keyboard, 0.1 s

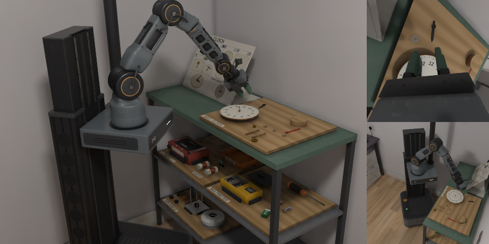R 251 660 1885, 56 78 28, 82 -46 -34, 32. Base. Camera 765, -1 39 92, 100 4 0

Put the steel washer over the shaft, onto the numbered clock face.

> d1 f1 w4 i1 e1 j1
